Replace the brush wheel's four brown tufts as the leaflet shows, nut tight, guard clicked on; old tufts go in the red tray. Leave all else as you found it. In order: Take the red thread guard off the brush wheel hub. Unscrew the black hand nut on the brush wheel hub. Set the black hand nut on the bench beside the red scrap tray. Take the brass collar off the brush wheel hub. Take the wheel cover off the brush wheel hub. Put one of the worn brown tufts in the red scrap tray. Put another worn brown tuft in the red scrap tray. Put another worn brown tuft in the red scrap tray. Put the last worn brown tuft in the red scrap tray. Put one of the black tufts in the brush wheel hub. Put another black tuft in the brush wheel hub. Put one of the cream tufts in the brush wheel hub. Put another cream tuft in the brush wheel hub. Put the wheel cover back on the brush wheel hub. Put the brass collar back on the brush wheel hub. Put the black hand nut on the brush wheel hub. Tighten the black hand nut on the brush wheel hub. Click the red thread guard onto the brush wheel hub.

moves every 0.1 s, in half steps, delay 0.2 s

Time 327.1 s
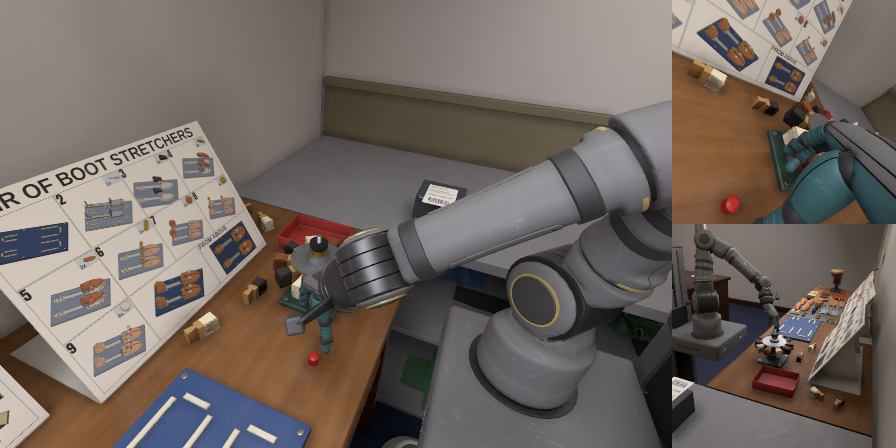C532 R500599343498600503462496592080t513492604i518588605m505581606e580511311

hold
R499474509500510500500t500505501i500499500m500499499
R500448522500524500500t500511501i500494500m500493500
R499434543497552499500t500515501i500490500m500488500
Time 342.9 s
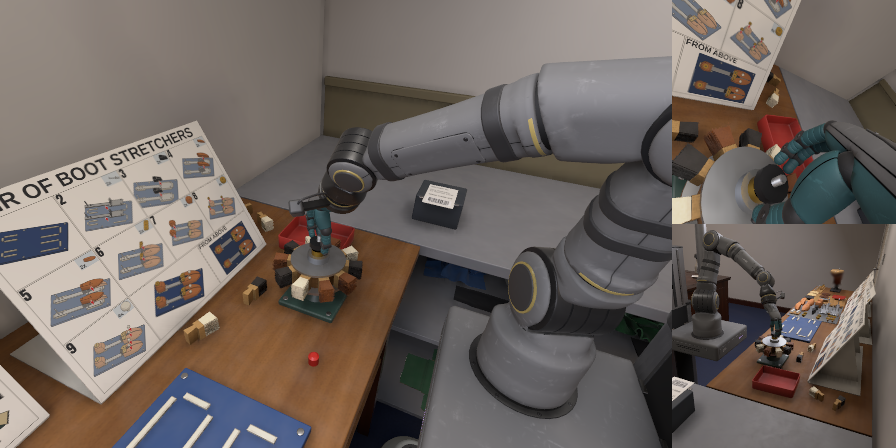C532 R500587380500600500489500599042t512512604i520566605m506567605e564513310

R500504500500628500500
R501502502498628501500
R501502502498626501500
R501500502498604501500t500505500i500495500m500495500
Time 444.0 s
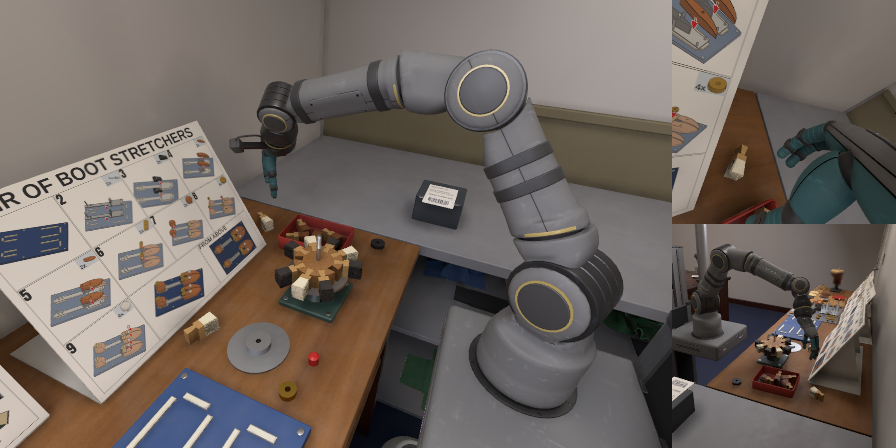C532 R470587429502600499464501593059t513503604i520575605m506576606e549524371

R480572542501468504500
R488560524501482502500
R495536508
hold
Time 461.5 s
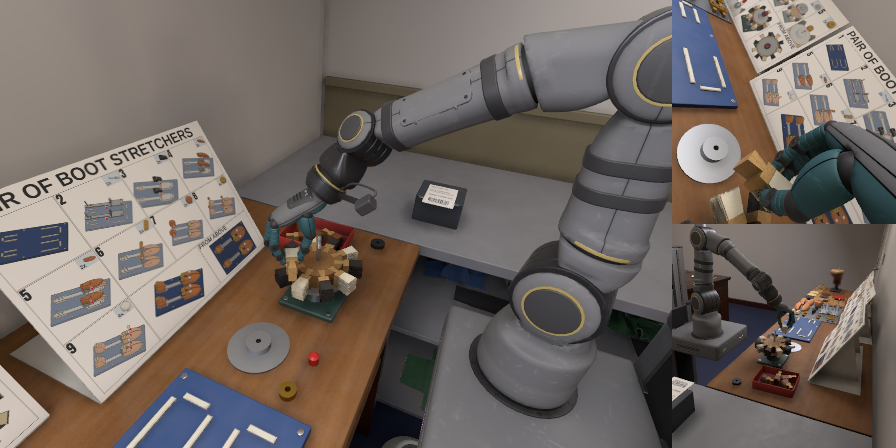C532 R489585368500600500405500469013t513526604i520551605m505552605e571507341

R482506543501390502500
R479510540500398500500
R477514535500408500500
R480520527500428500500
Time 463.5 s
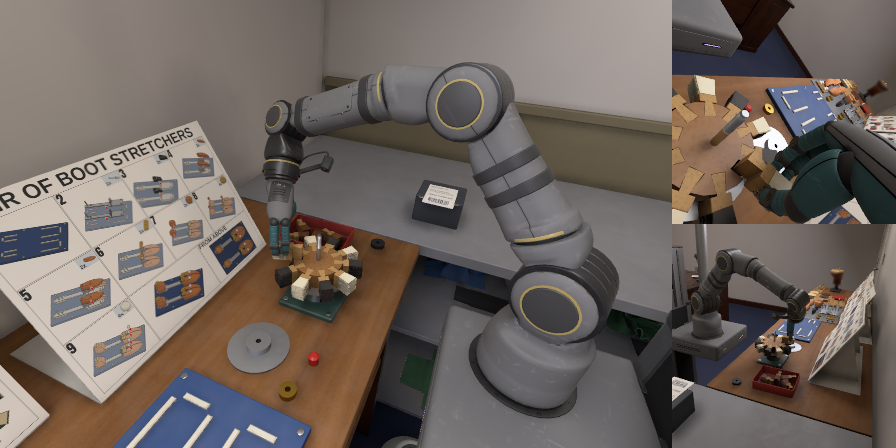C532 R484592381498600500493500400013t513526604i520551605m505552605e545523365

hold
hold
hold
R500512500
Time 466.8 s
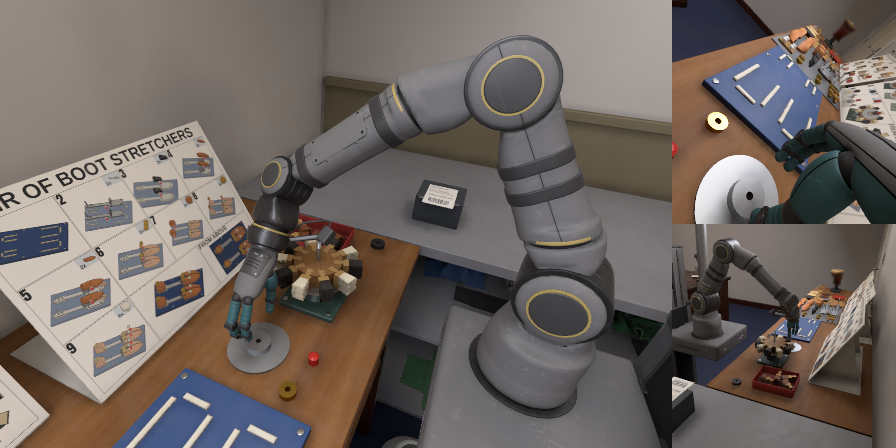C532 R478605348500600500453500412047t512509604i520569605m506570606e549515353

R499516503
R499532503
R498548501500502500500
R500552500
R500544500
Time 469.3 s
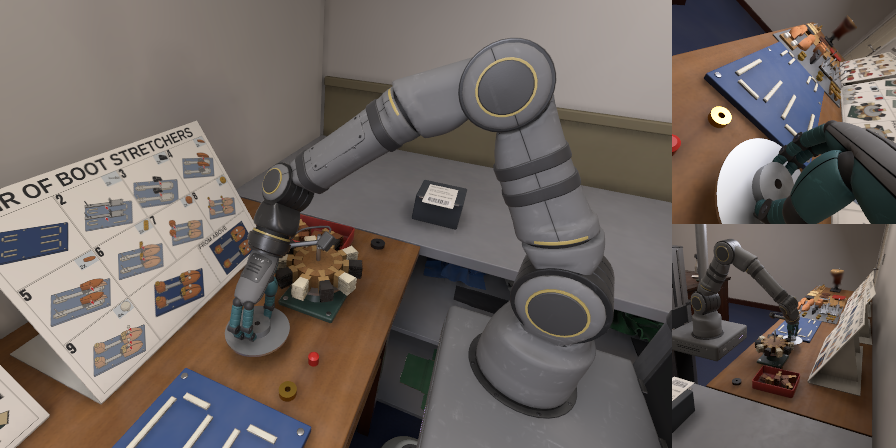C532 R478601349500600500452500412032t512516604i520561605m506561605e553513351

R546396566500524500500
R560420584500530500500t501518496m499491497
R566444595500532500500t501517496
R566474595499532498500
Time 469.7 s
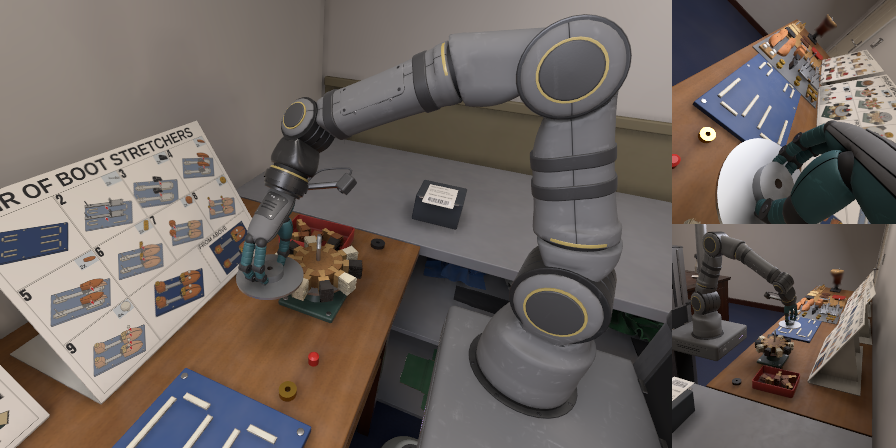C532 R485580359500600501441500419031t512517604i520561605m506561605e564508346

R561496586499530498500
R546514566499524498500
R532520546500516500500
R516516524
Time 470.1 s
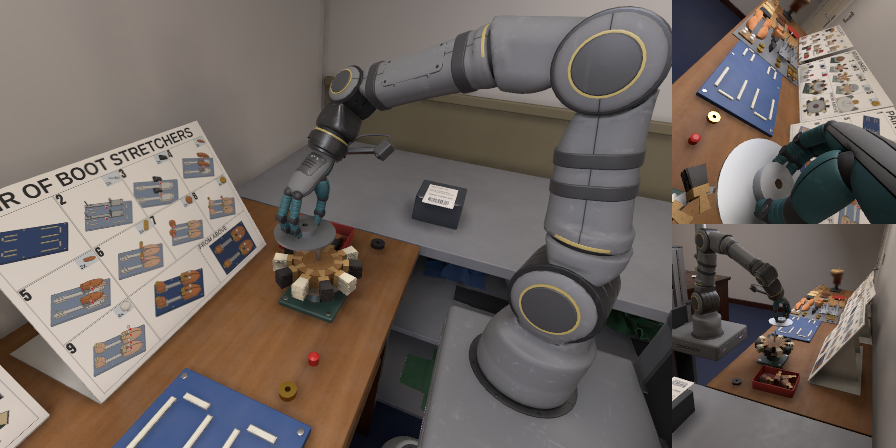C532 R497576376500600500426500433031t512517604i520561605m505561605e569507345

hold
hold
hold
R498502501
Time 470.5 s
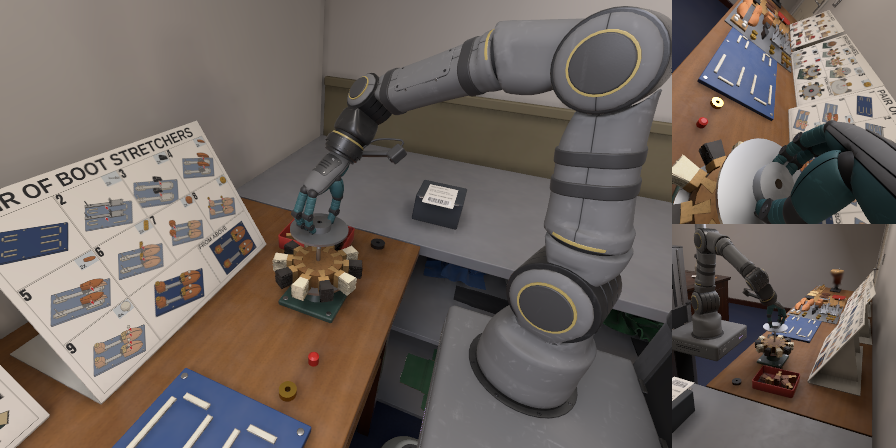C532 R500578380500600500423500436031t512517604i520561605m505561605e569507345

R500506500
R500510500
R500510500
R500510500
R500508500
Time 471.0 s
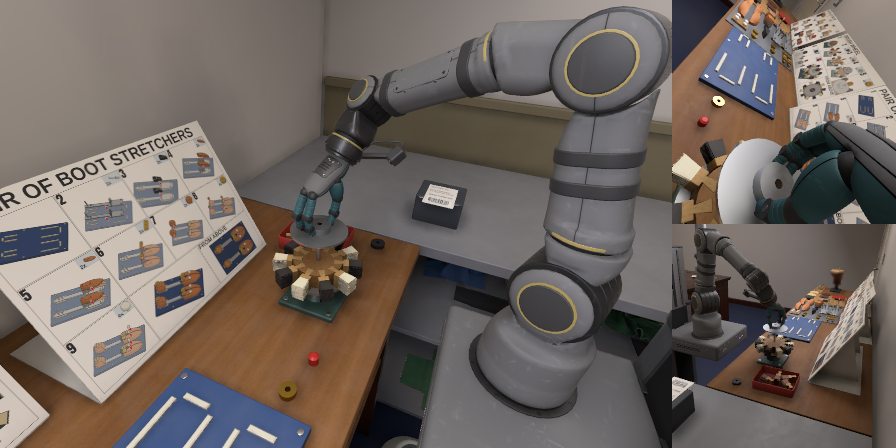C532 R500580380500600500423500436031t512517604i520561605m505561605e569507345

R500508500
R499506503
hold
hold
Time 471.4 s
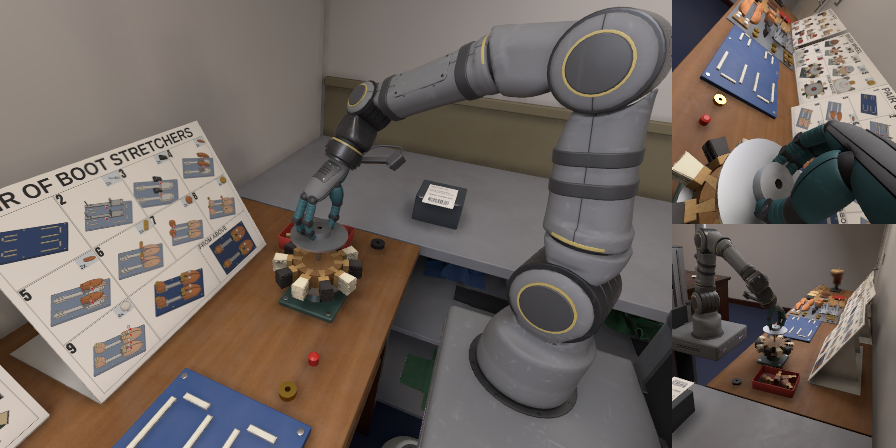C532 R500581380500600500423500436031t512517604i520561605m505561605e569507346

R500500500
hold
hold
R500508500
R500520500
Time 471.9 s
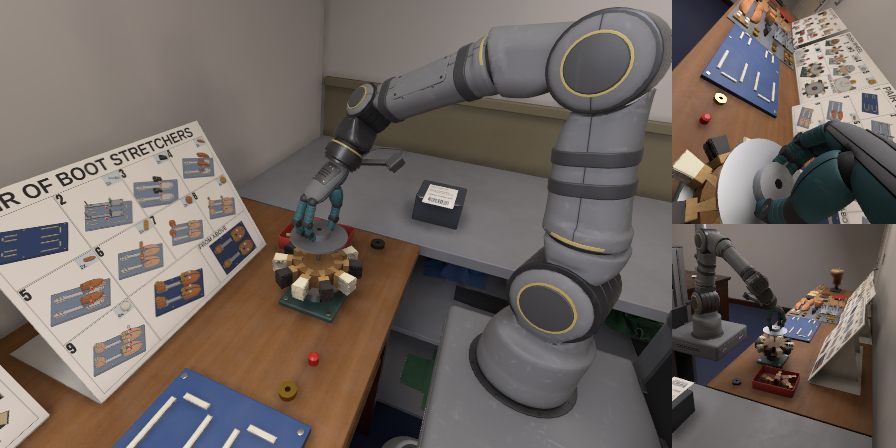C532 R500582380500600500423500436031t512517604i520561605m505561605e569507346

R500528500
R501528502
R501522502
R499514503
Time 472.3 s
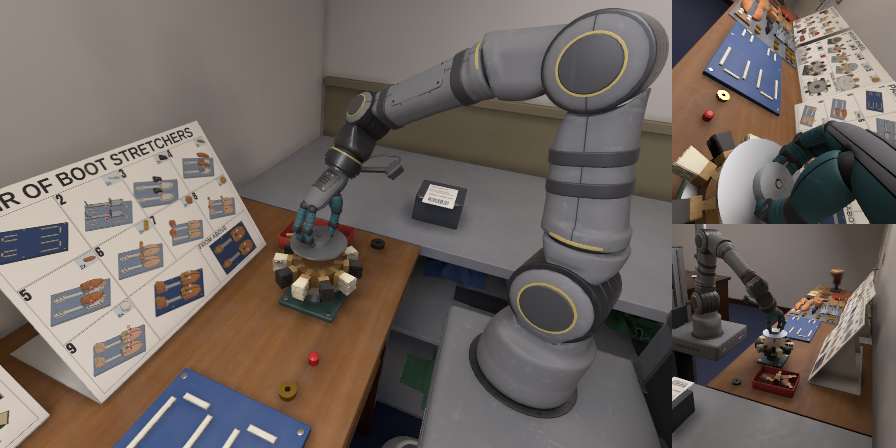C532 R500586380500600500423500436031t512517604i520561605m505561605e568508347

R498510501
R500508500
hold
Rt500517496
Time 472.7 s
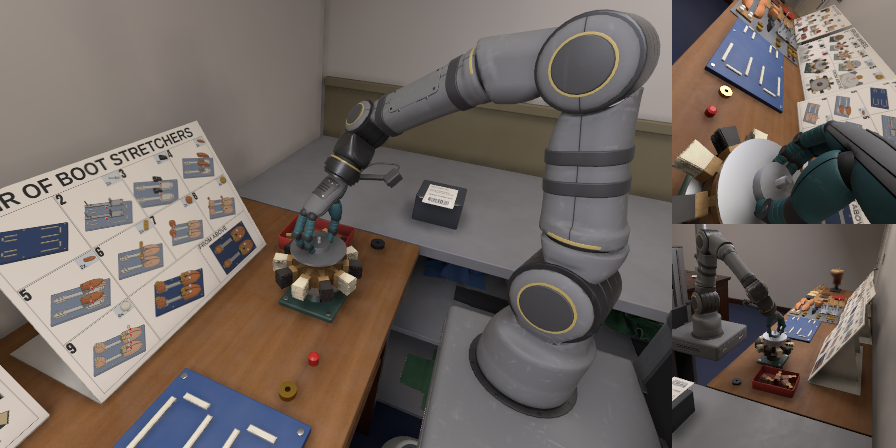C532 R500589380500600500423500436031t512517604i520561605m505561605e567508348

hold
hold
R498512501
R498522501
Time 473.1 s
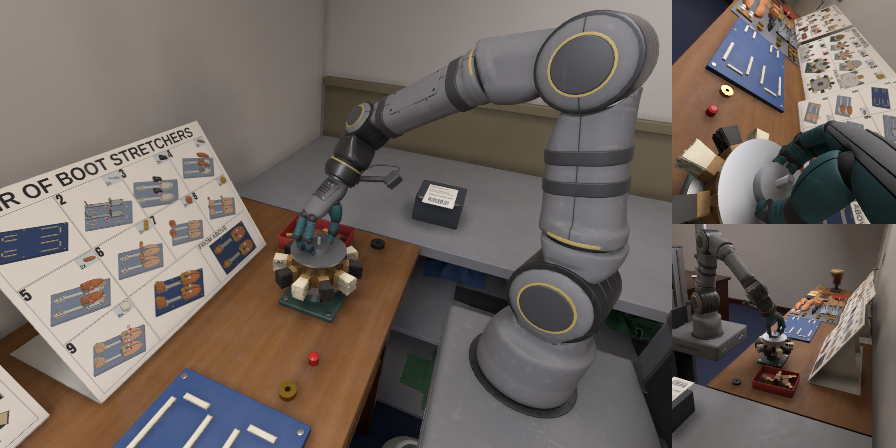C532 R500589380500600500423500436031t512517604i520560605m505561605e567508348

R498528501
R501522502t500513497i500494499m500493498
R501514502t500504500i500498500m500498500
R501506502t500499500i500501500m500501500
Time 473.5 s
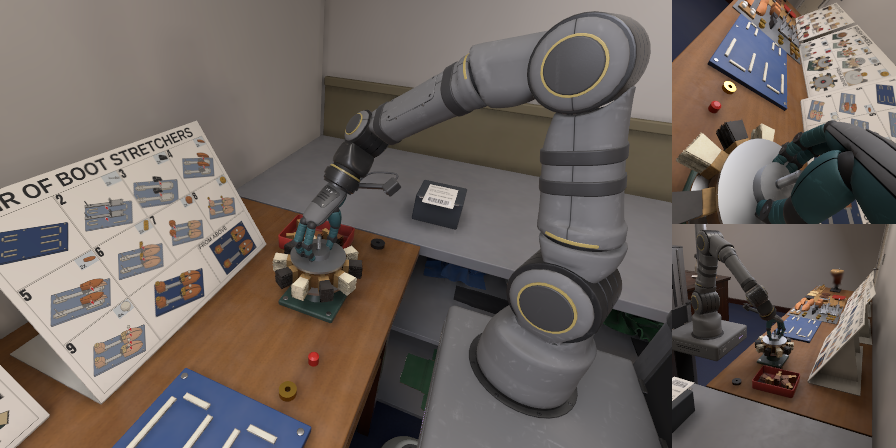C532 R500594380500600500423500436031t511517604i520560605m505561605e565509350

R498502501t500499500i499501500m500501500
Rt500499500i500502500m500502500
Rt500498500i500502500m500502500
Rt500494500i500506500m500506500
Rt501493500i500509500m500508500
Rt501493500i500509500m500508500
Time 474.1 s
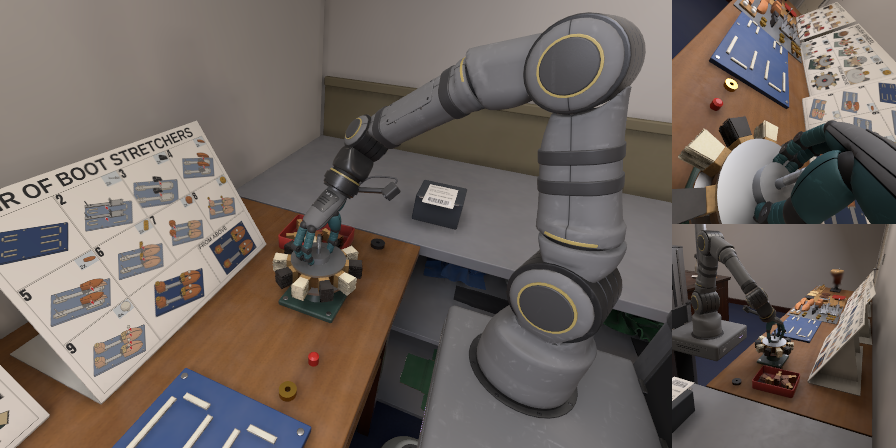C532 R500594380500600500423500436037t511514604i520563605m505564605e565509350

Rt501498500i500507500m501507500
R500498500i500502500
R502482499i500498500
R503464492t500504500i500497500m500499500
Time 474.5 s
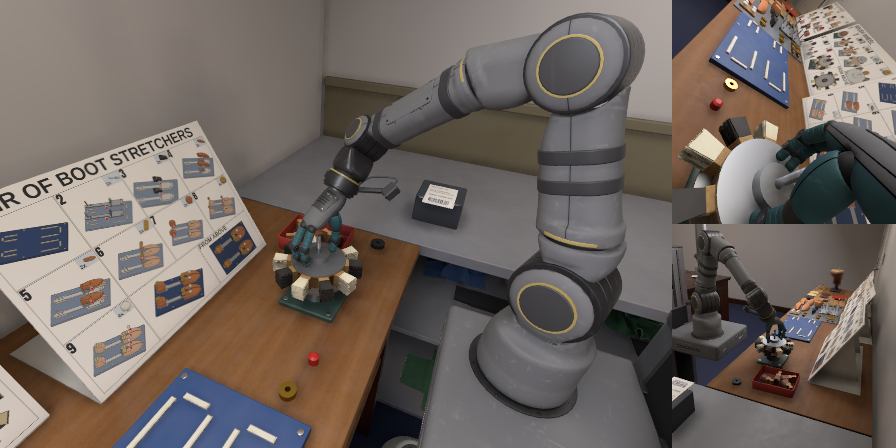C532 R500594380500600500423500436052t512508604i520573605m505572605e565509350

R513462461500492500500t500505500i500494500m500491500
R524472422500484500500t500505500i500495500m500489500
R525490390500478500500t500504500i500495500m500495500
R518504378500474500500t500504500i500495500m500496500
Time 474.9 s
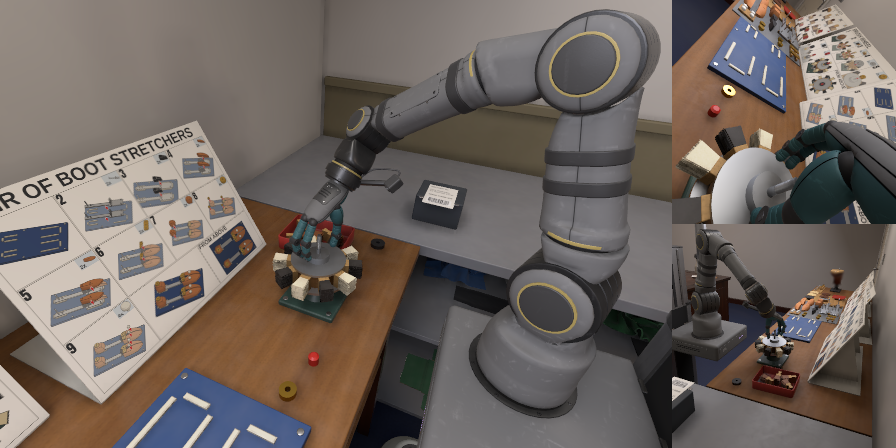C532 R501589375500600501425500434044t512511604i520568605m506569605e570507344

R501518373499472498500t500504500i500498500
R487528375497472499500t500501500i500498500
R468536382497472499500t500503500i500498500m500498500
R454542389498474501500t501510498i499494499m500495499
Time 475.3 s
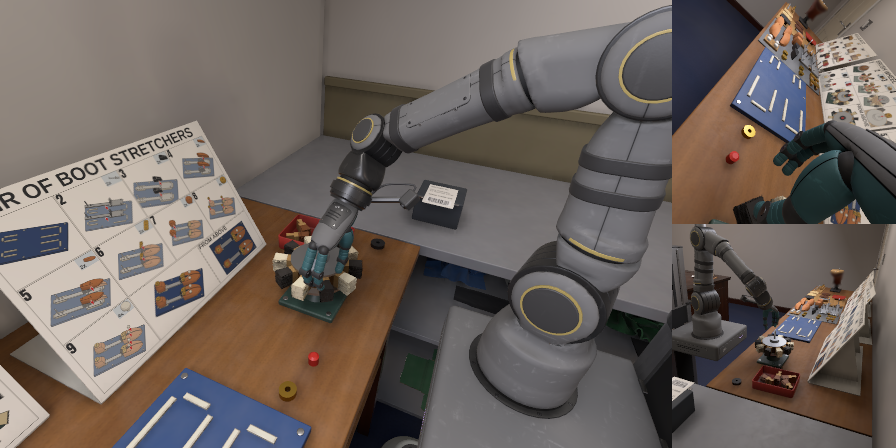C532 R504590353500600501436501423035t513516604i520564605m506563605e575506336

R448548408500478500500t501500500i500499500m499500500
R449552427498482501500t500497500m500501500
R461550455498488501500
R476544475498492501500
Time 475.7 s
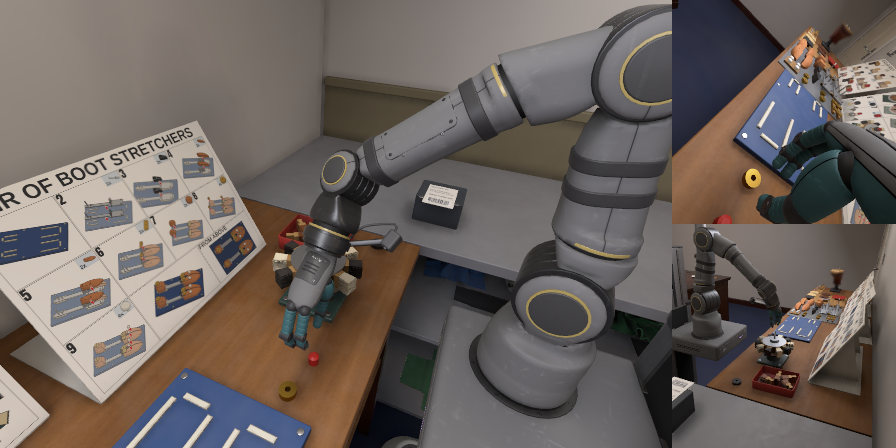C532 R496598333500600501449501414028t513520604i520561605m505561605e567507340

R488528492i500501500
hold
hold
hold
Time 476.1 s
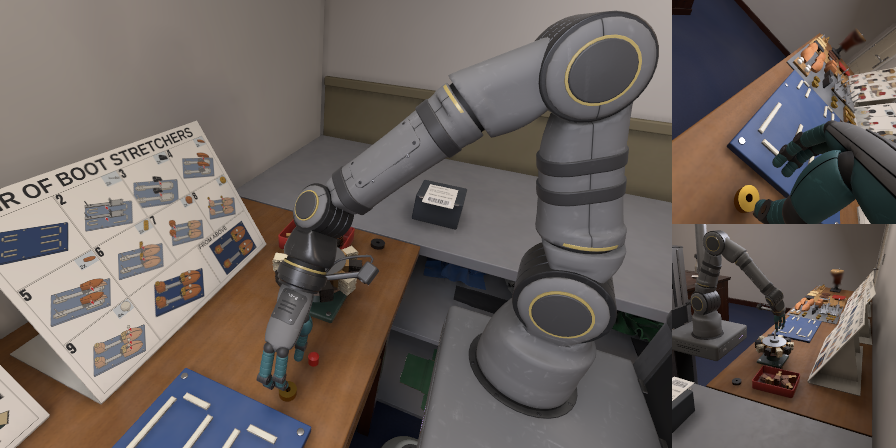C532 R492606328501600500454500411033t513516604i520562605m506562605e560509343

R499514503
R499530503
R499546503
R499550503
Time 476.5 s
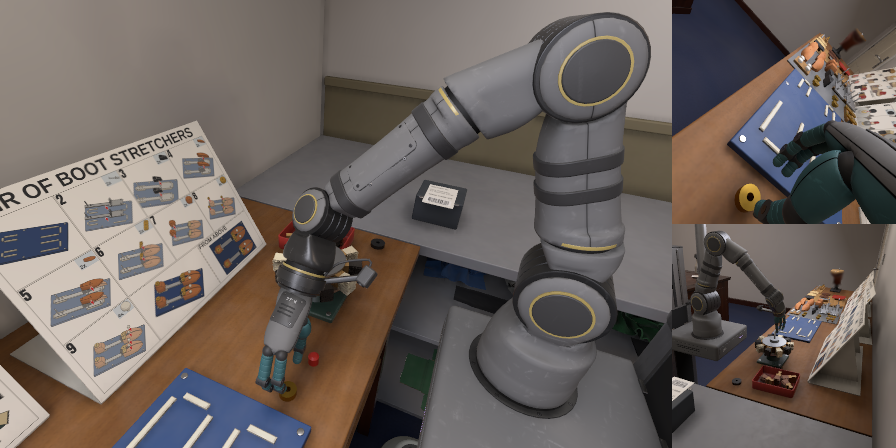C532 R492608328500600500454500411034t513516604i520563605m506562605e559509344

R499544503
R501532502t500503500i500498500m500498500
R501518502t500505500i500496500m500496500
R501508502i500496500m500496500
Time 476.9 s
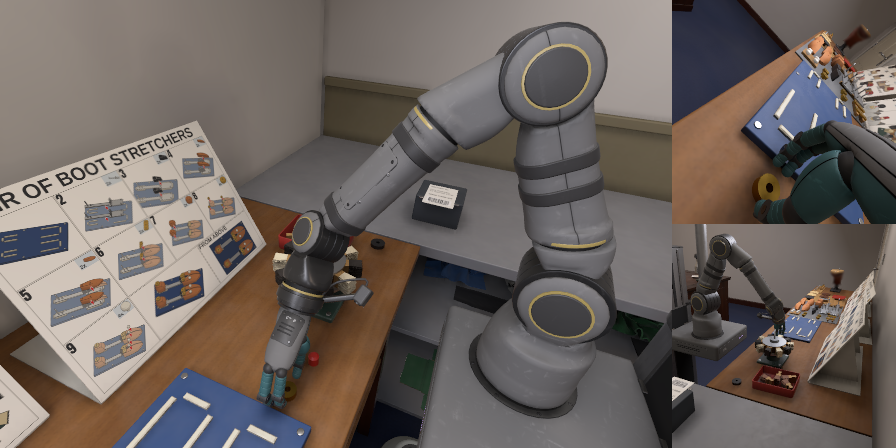C532 R491616329500600500454500411033t513516604i520562605m506562605e553512347

Rt500504500i500496500m500496500
Rt500503500i500496500
Rt500503500i500496500m500496500
Rt500504500i500495500m500496500
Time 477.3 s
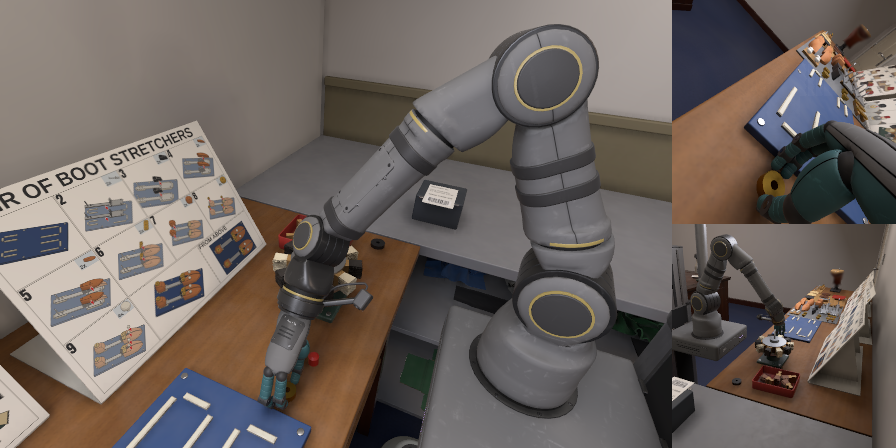C532 R491617328500600499454499411024t513521604i520557605m506559605e553512348

Rt500499500i500501500m500496500
Rt500502499i500499499m500501500
Rt501507498i499497499m500499499
R501496502t501511497i499495499m500498499
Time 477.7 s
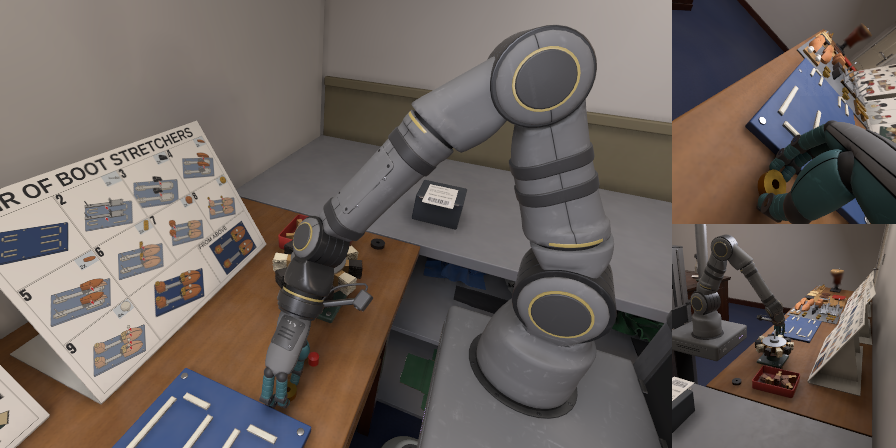C532 R491617329500600500454500411021t513521604i520556605m506555605e553512348

R501480504
R502458510500502500500m500497499
R504430533500508500500i499494499
R509410558500514500500
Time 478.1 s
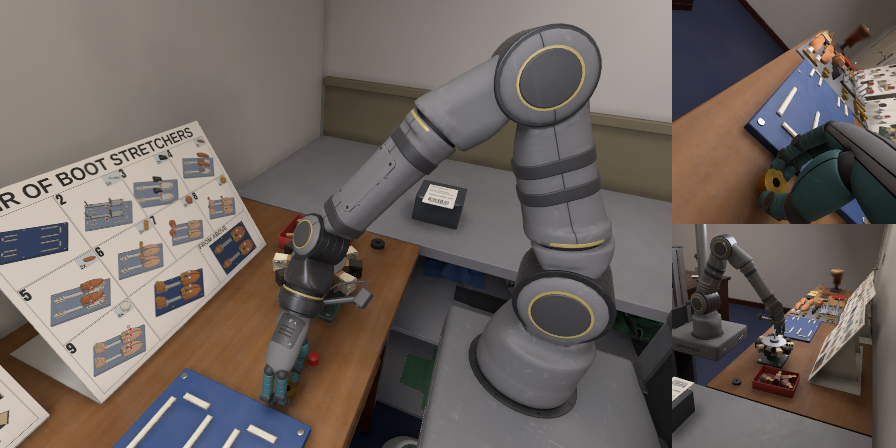C532 R492614329500600500453500411019t513524604i520556605m506556605e555511347

R514404582500518500500t501509498m499496499
R515406597500522500500t501510498i499493498m499495499
R516412605500524500500
R517416611500524500500t501511498
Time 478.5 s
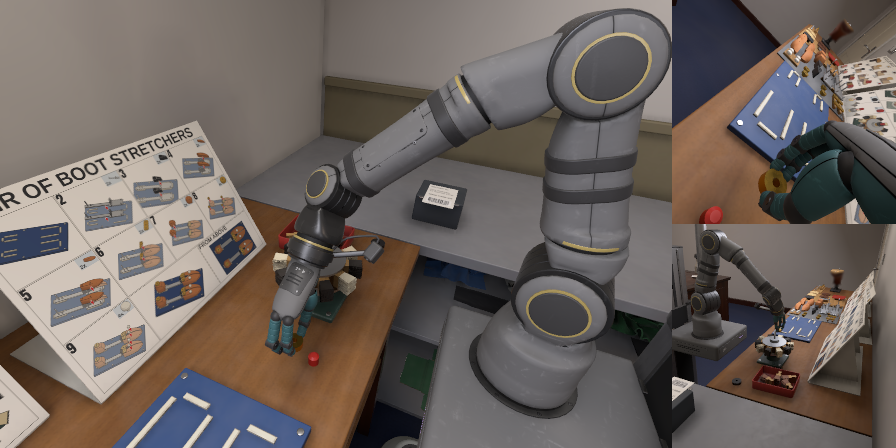C532 R494597342500600500444500417019t513524604i520556606m505555605e566507342

R518422615500524500500t501511497
R519430617499526498500
R519444611499526498500
R517460601502522499500
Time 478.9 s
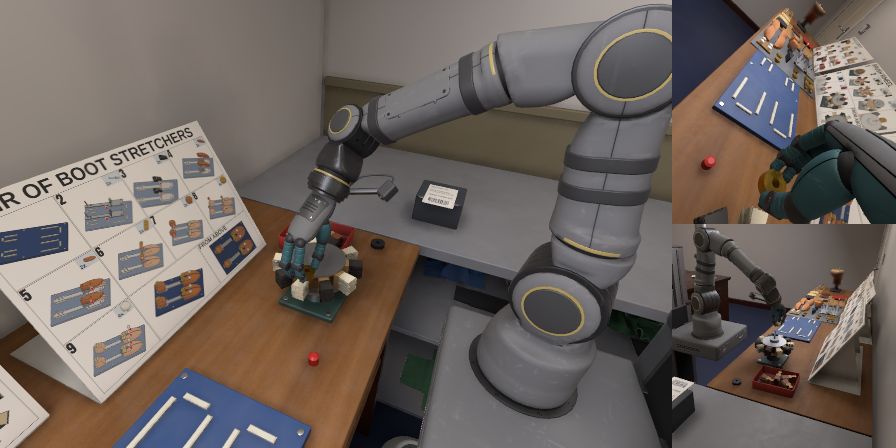C532 R497582363499600500432499427018t513524604i520555605m505555605e571507341

R513484579500516500500
R508504555500512500500
R502512529
hold
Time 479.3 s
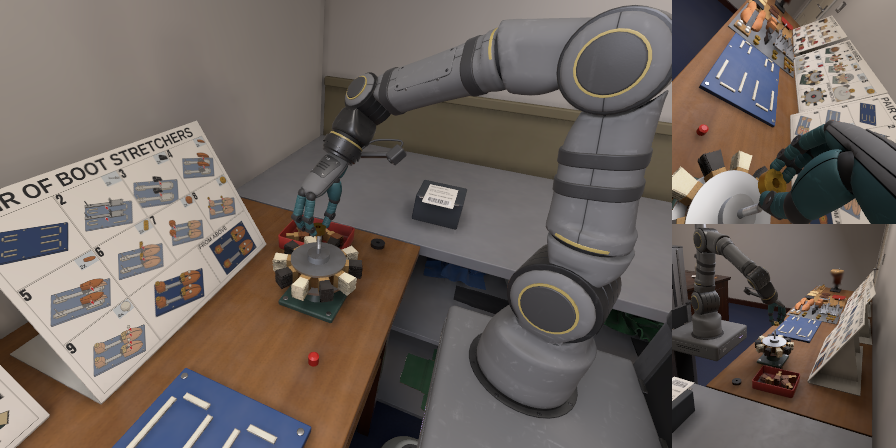C532 R500578378500600500424500435018t513524604i520555605m505555605e570507344

hold
hold
R500504500
R501506502499500503500
R501510502
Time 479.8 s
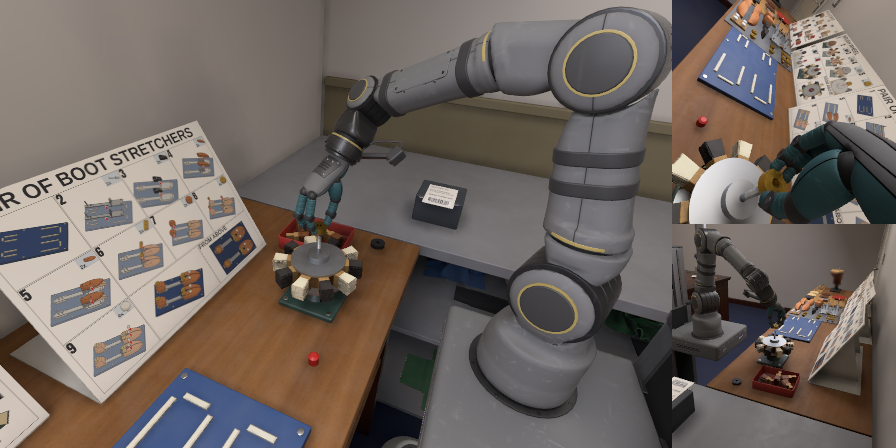C532 R500579380500600500423500437018t513524604i520555605m505555605e569507346

R501510502
R500510500
R500510500
R498508501
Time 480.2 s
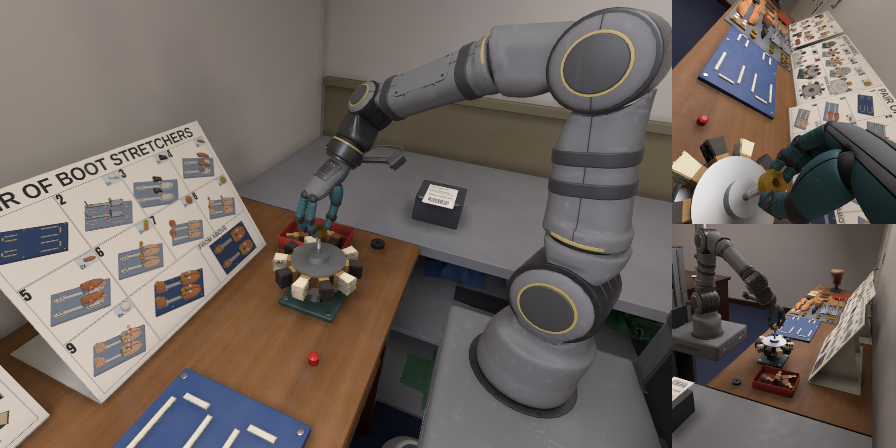C532 R500581380499600499423499437018t513524604i520555605m505555605e569507346

R498506501
hold
R501502502
Rt500510497
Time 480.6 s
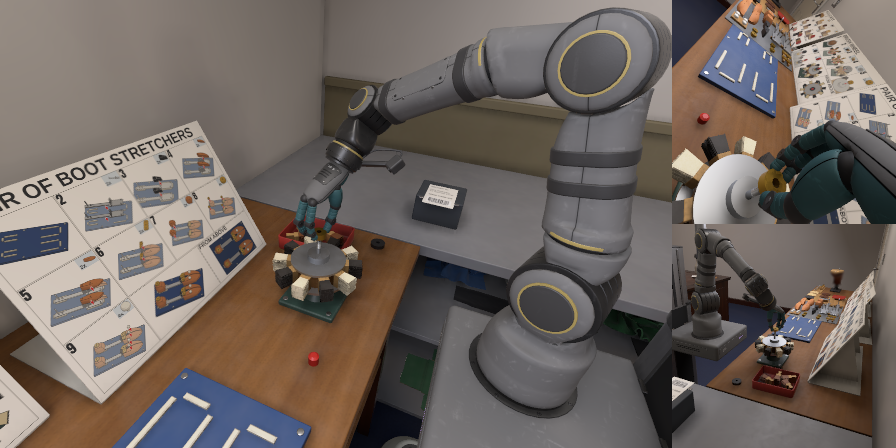C532 R500583380499600499423499437018t513524604i520555605m505555605e568508346

hold
hold
R500518500
R500536500
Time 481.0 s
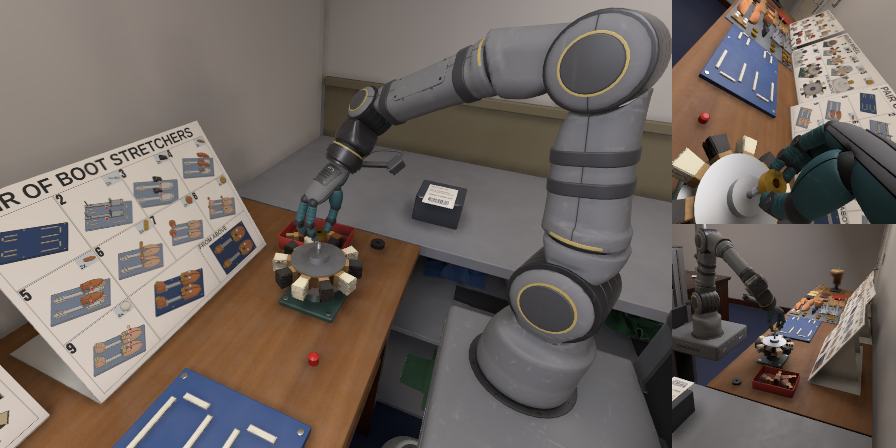C532 R500583380499600499423499437018t512524604i520555605m505555605e568508346

R500544500
R500538500t501508498i500495499m500497499
R500526500t500503500i500498500m500499500
Rt500499500i500501500m500501500
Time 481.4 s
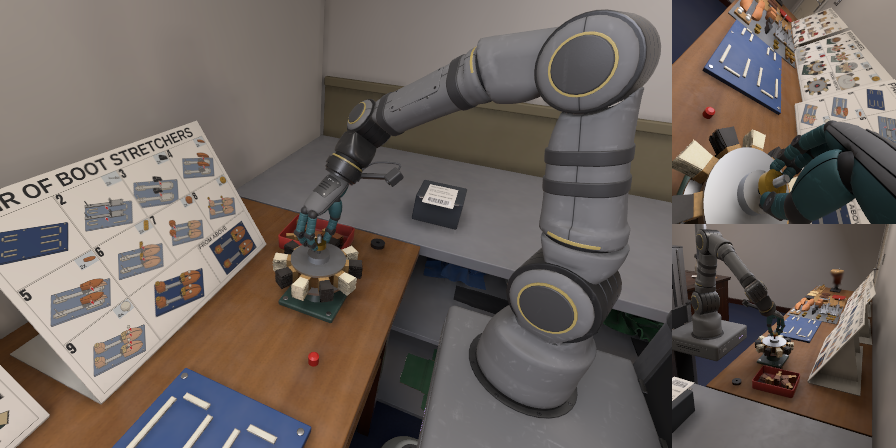C532 R500590380499600499423499437018t512524604i520555605m505555605e567508348

Rt500499500i499501500m500501500
R499500503t500498500i500502500m500502500
Rt500498500i500503500m500503500
Rt500495500i500505500m500505500
Rt501496500
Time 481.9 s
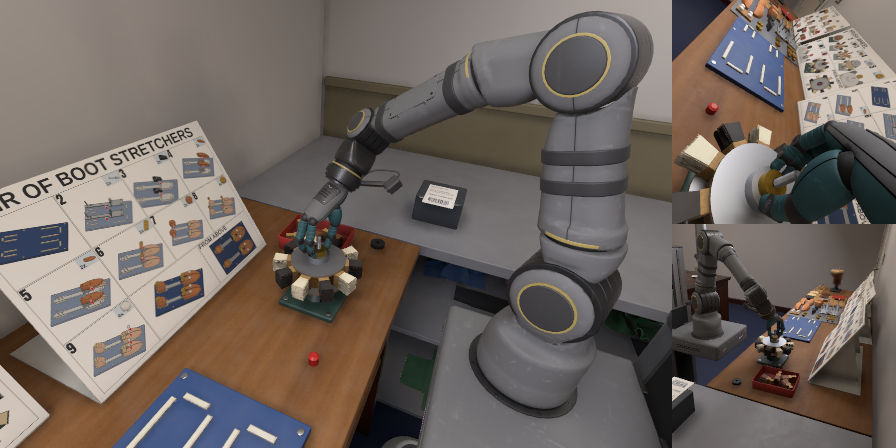C532 R500591380499600499423498437023t512522604i520557606m505557605e566508349

Rm500503500
R500496500t501498500
R500478500m501501500
R501458502t500497500i500502500m501503500
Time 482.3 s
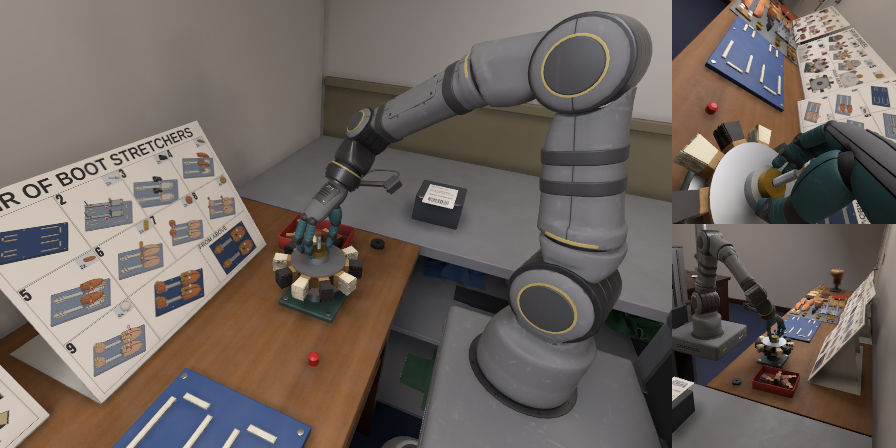C532 R500591380499600499423499437031t512518604i520562606m505561605e566508349

R505434509t500494500i500505500m500505500
R517424521500498500500t500495500m500505500
R541438551500492500500
R563464581499488498500
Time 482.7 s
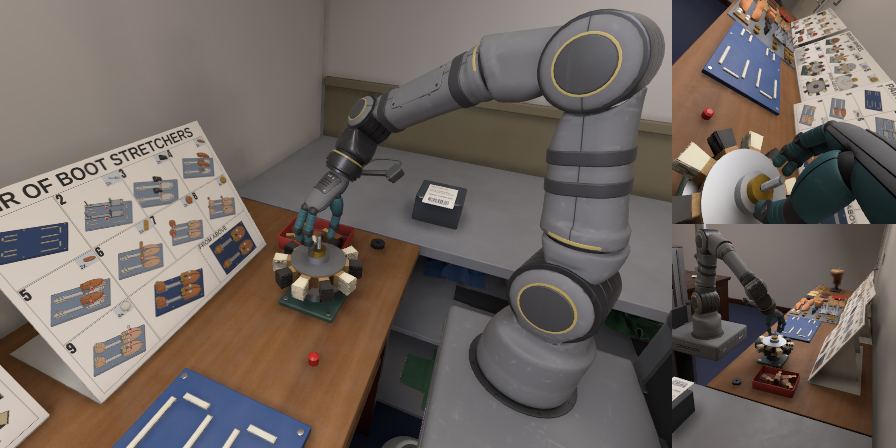C532 R501583381498600500423499437039t512514604i520565606m505565605e569507346

R577498601499486498500
R580524604501486497500
R579546601502486499500
R577558597501486497500
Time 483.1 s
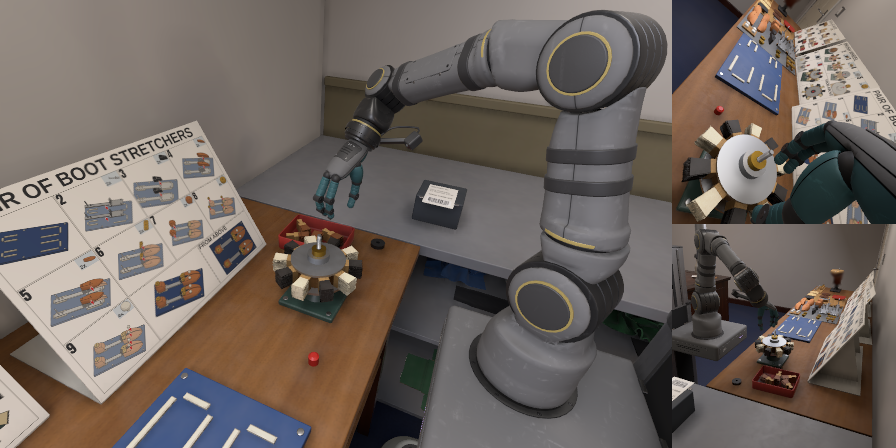C532 R512577395499600499428499431042t512512604i520567606m505567605e567509353

R573570592501486497500
R566578584501488497500
R554582569502490499500
R541578553502492499500
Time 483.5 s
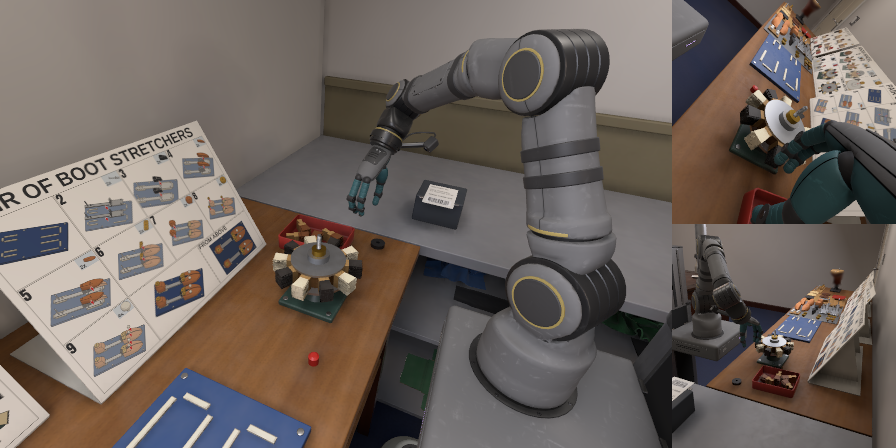C532 R526588413500600500434500425042t512512604i520567606m505567605e563516367

R525568533
R513552517
R505530507
R501512502500500500500
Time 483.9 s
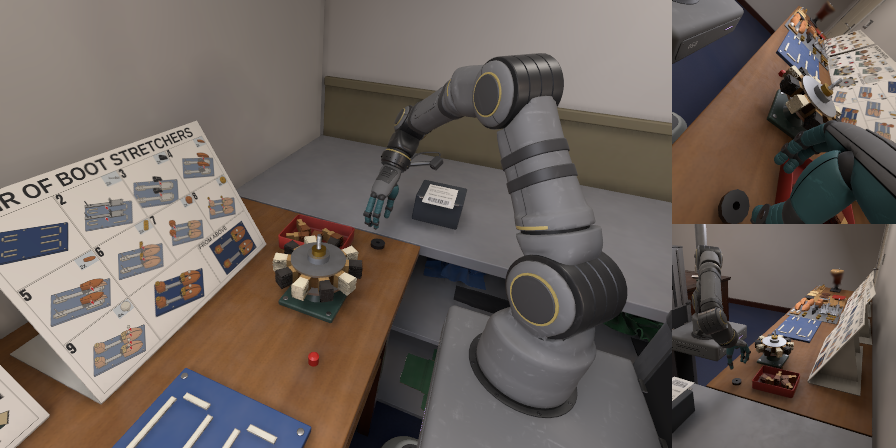C532 R533601422500600500438500422042t512512604i520567606m505567605e562521375

hold
hold
R497502499
R497514499
